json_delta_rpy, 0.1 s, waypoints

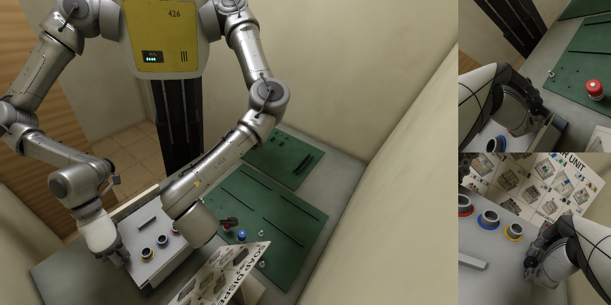R 626 -165 134, -1 1 -100, 90 44 -1, 17, tips 16 34 134, 26 68 136, 7 67 135, -11 46 60. L 582 50 131, 0 -1 -100, 99 14 0, 17, tips 16 -34 134, 26 -67 135, 6 -67 135, -11 -46 60. Base. Camera 923 49 752, -72 18 -67, 19 98 6

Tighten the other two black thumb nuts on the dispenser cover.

{"right": {"position": {"x": 0.3, "y": -0.2, "z": 0.9}, "rotation": {"roll": -0.3, "pitch": -1.1, "yaw": -32.7}, "grip": 0.02, "thumb": {"thumb_x": 0.9, "thumb_y": 15.0, "thumb_z": -5.0}, "index": {"index_x": -2.1, "index_y": -10.6, "index_z": -3.2}, "middle": {"middle_x": -0.6, "middle_y": -8.7, "middle_z": -3.8}, "ring": {"ring_x": 0.0, "ring_y": -0.8, "ring_z": 0.5}}, "left": {"position": {"x": 0.6, "y": -2.3, "z": 0.9}, "rotation": {"roll": 0.8, "pitch": 0.3, "yaw": -32.9}, "grip": 0.03, "thumb": {"thumb_x": 0.8, "thumb_y": -15.5, "thumb_z": -4.7}, "index": {"index_x": -1.6, "index_y": 8.1, "index_z": -2.2}, "middle": {"middle_x": 0.4, "middle_y": 7.9, "middle_z": -3.2}, "ring": {"ring_x": 0.0, "ring_y": 0.1, "ring_z": 0.3}}, "base": {"forward": 0.0, "left": -0.1, "turn_left": -0.1}}
